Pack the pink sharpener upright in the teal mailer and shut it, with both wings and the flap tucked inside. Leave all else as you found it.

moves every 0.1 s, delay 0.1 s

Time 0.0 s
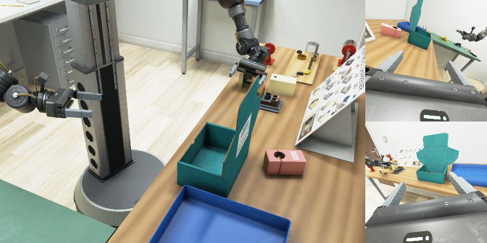C534 R439638468600507498499487401110e335578472 L565662556458507409410484540110e557601642

hold
R504497497501501501500 L502494499501498500500
R510493493503502504500 L504486498503495500500
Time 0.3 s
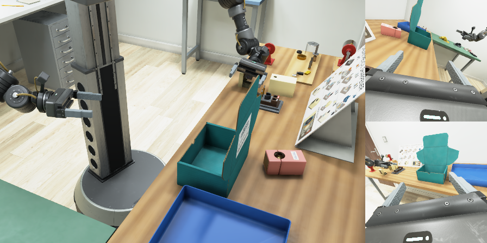C534 R439638468600507498499487401110e335578472 L565662556458507409410484540110e557601642

R518486486505504507500 L509474496506489499500
R526480481507506510500 L512464495508485499500
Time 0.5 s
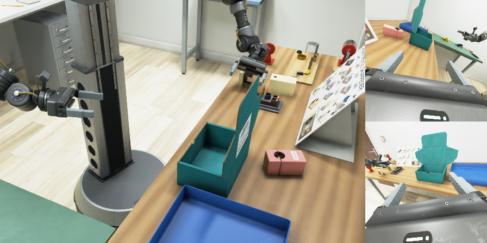C534 R441636466599510497498489401110e335577471 L566659555462509408408483536110e559598644

R531476476508508511500 L516457494510482498500
R533474475507508512500 L517455494511481498500
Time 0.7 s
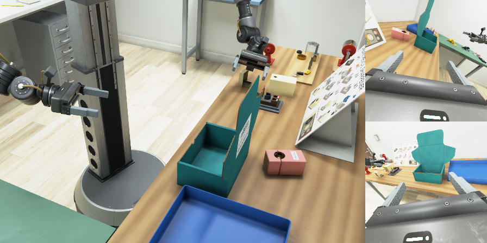C534 R446632462598517493494494400110e336574469 L568651554472515405405482525110e564589650

R531475475506509511500 L517456493511481498500
R531474475506509511500 L518457493511482499500
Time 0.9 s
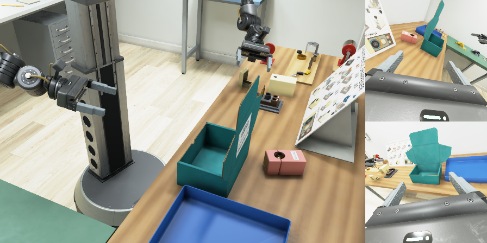C534 R453627457596525489489498401110e337570466 L572643553485522404402482511110e568578656

R531474475505510510500 L519457492511482499500
R532473475505510510500 L521458492511482498500
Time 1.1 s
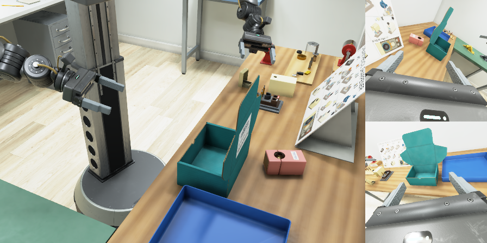C534 R459623453594532484483501401110e339568463 L575635552497529404402483498110e570570660

R532474475504511510500 L521459492511481498500
R532473475504511510500 L522459493511481498500
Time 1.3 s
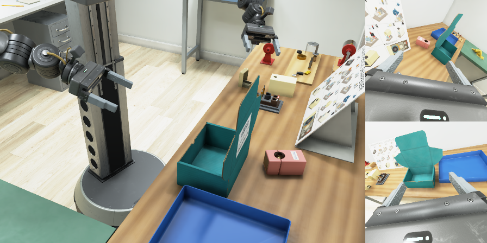C534 R465617448590538479476503403110e342568461 L579627550509536407402485485110e570564664

R531474475503512509500 L521459493511481498500
R531473475503512509500 L522459493510481498500e508473493
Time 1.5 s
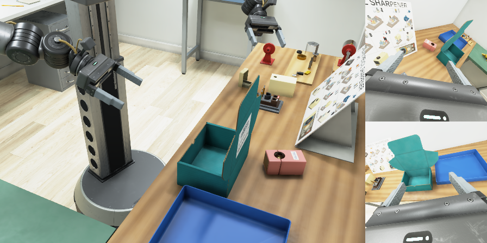C534 R471612443586544473469503405110e347569458 L583619549521542412405487472110e571559665

R531473475502513508500 L522461493510481498500
R531473475501514508500 L522462494511481498500
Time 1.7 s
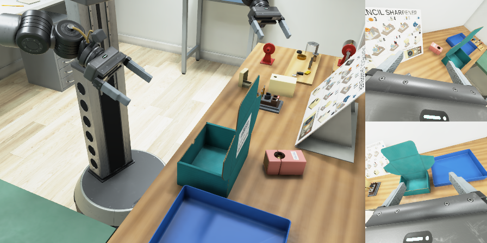C534 R477607439581549467461503408110e354571454 L587611548532547418409491459110e572555664

R528477479501513507500 L520465495510483498500
R522481483501510505500 L516472497508487498500
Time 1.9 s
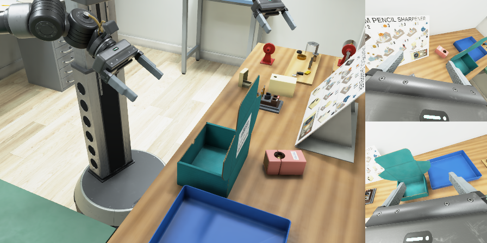C534 R483602434575553460452501412110e364573450 L591604547542553426415495448110e574549660

R513488489501507503500 L510482499505492498500
R505495496500503502500 L504492500503496499500
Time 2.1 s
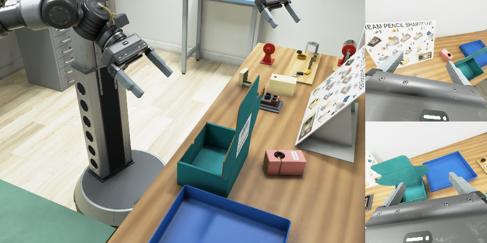C534 R487599431571555456447501415110e374572446 L594599546548555432419499441110e576545656

R500499500
hold
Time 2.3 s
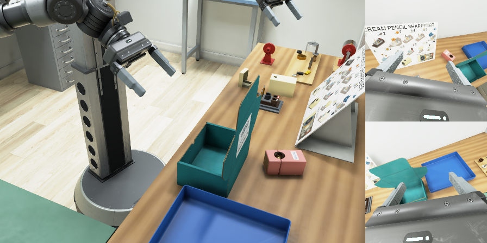C534 R488598430570556455446500416110e378571445 L595598546550556434420500440110e577543654

hold
B501500501
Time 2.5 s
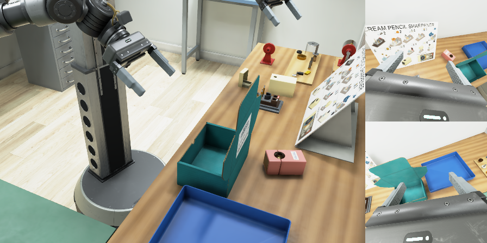C534 R487598430570556455446500416110e378571445 L595598546550556434420500440110e577542653

B508500505
R500500500 B520500512
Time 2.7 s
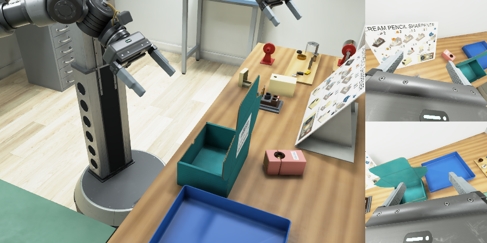C534 R488598430570556455446500416110e378571445 L595598546550556434420500439110e577542653

B534501520
L505503498 B546501528
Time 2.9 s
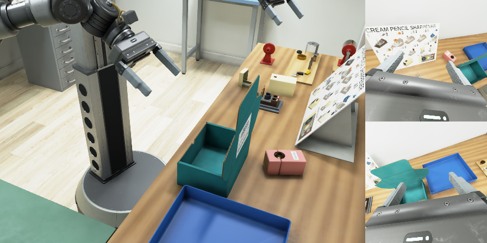C534 R493597429571555456448500415110e382571442 L598597547552555435422500438110e579542653

R507503497 B556502533
B562502537
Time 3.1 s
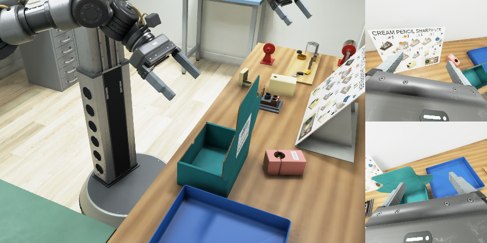C534 R508598425573556460451500413110e395571435 L608598547554556437424500435110e583542653

B567502540
B567502540
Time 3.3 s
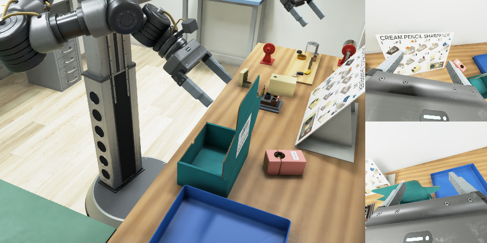C534 R528598420575556464456500410110e413571425 L621598548558556440428500431110e589542653

B565502539
R500500501 B559502536
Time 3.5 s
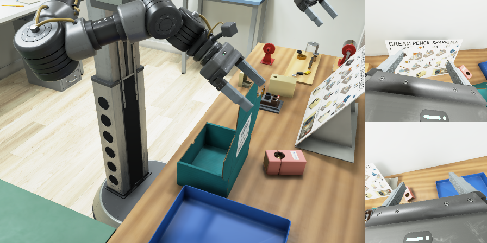C534 R548598417576556468461500408110e433571415 L633598550561556444432500427110e596542652

B552502531
B540501524
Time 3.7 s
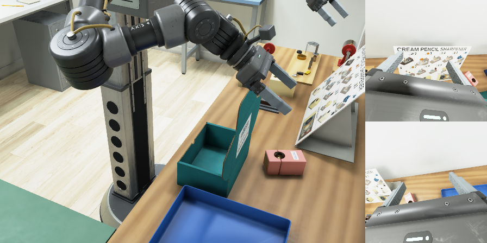C534 R566598415578556472466500406110e452571407 L645598552563556447436500423110e601542653

B528501517
R494497501 L495497501 B514501508
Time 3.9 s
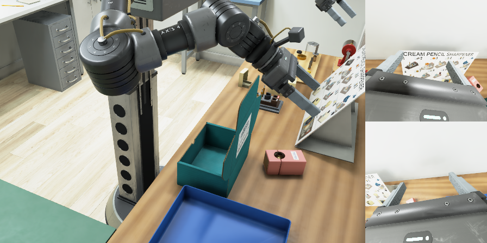C534 R578599415579556474469500405110e466571402 L652599554565556449438500421110e606542654

hold
hold
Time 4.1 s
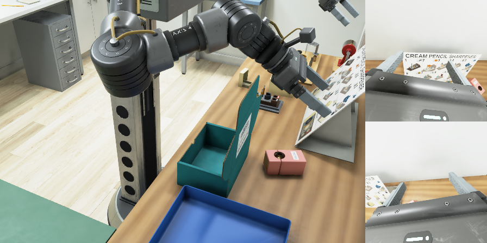C534 R581599415579556475470500405110e471571401 L654599555566556450439500421110e607542654

hold
hold
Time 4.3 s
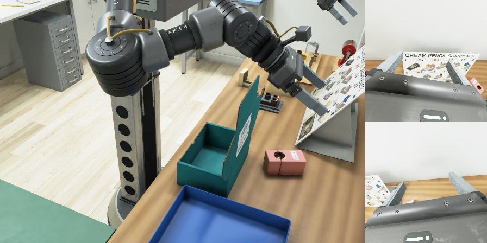C534 R579598415579556475470500405110e470571400 L652598555566556449439500421110e607542654

hold
hold
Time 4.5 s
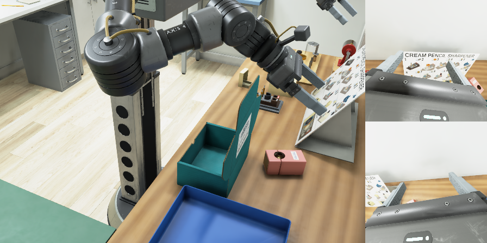C534 R579598415579556475470500405110e470571401 L652598555566556450439500421110e607542654

R500500500 L500500500
hold
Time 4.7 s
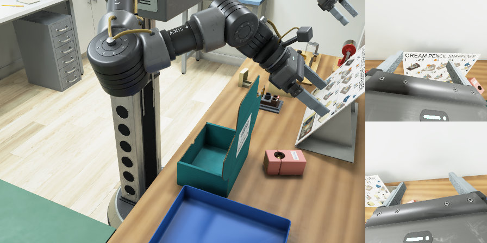C534 R580598415579556475470500405110e470571401 L653598555566556450439500421110e607542654

hold
hold
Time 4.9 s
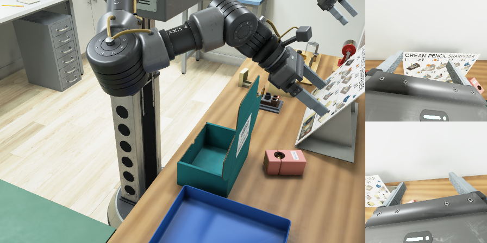C534 R580598415579556475470500405110e470571401 L653598555566556450439500421110e607542654

R502508505500499503478 B500500500
R502517511501498507500
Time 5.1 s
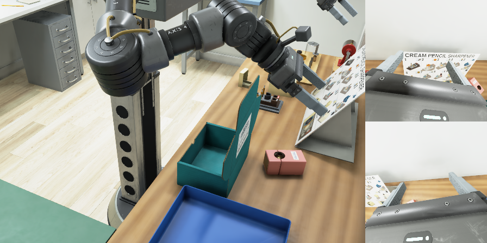C534 R580598415579556475470500405110e470571401 L653598555566556450439500421110e607542654

R503528519502496513500
R503535524502495516500
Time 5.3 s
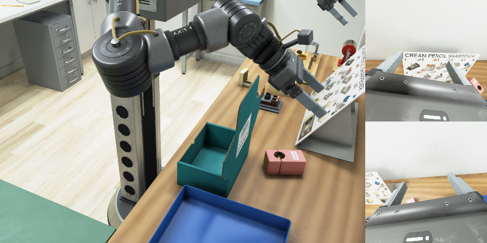C534 R580602417576560477472499404097e473572401 L653598555566556450439500421110e607542654

R504540528503495518500
R504542529503495519500e542497507
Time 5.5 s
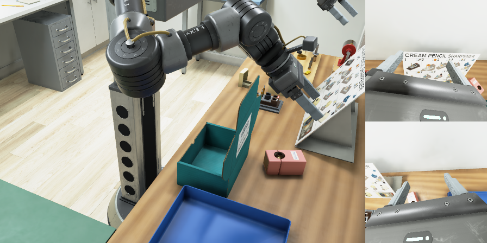C534 R581609422570569481476498403088e479572402 L653598555566556450439500421110e607542654

R503541528503495519500e542487506
R502541528502494519500e542483507
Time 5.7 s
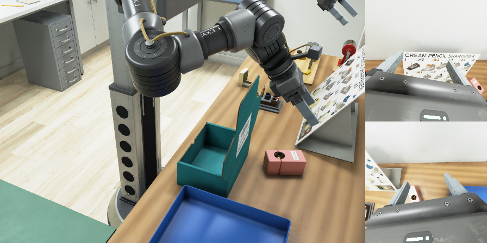C534 R582617428562577484479497402088e487573404 L653598555566556450439500421110e607542654

R502540528503494519500e543486511
R502540528503494519500e544487514
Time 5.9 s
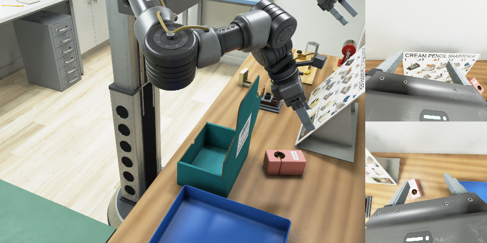C534 R582625433552584488483496402088e495570405 L653598555566556450439500421110e607542654

R502540528503495519500e545487517
R502539527502495518500e544489520
